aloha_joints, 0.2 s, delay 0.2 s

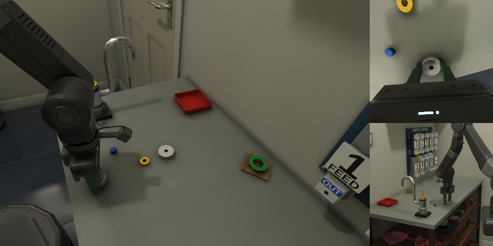R joints 36 51 95 0 34 -4, 398 -323 14, 0 0 -100, -53 -85 0, 45. Torso joints 452. Base. Camera 300 -671 481, 58 48 -66, 68 -73 7
[0.622, 0.883, 1.665, 0.001, 0.589, -0.070, 0.41, 0.452, 0.000, 0.000, 0.000]

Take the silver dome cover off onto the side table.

[0.622, 0.885, 1.664, 0.002, 0.589, -0.071, 0.53, 0.452, 0.000, 0.000, 0.000]
